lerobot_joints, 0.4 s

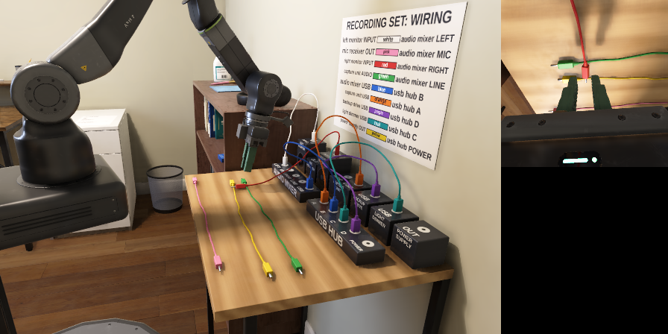R joints 1 53 87 4 52 14, 515 -59 827, -21 6 -98, -31 -95 1, 20. Torso joints 478. Base. Camera 19 -835 1153, 52 79 -34, 84 -55 0
{"j1.pos": 0.8, "j2.pos": 53.0, "j3.pos": 87.2, "j4.pos": 4.0, "j5.pos": 52.2, "j6.pos": 14.5, "grip.pos": 18, "t1.pos": 478.0, "forward.pos": 0.0, "left.pos": 0.0, "turn_left.pos": 0.0}

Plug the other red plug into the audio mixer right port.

{"j1.pos": 2.2, "j2.pos": 65.4, "j3.pos": 68.6, "j4.pos": 6.5, "j5.pos": 84.0, "j6.pos": 18.7, "grip.pos": 18, "t1.pos": 478.0, "forward.pos": -0.1, "left.pos": 0.1, "turn_left.pos": 0.0}
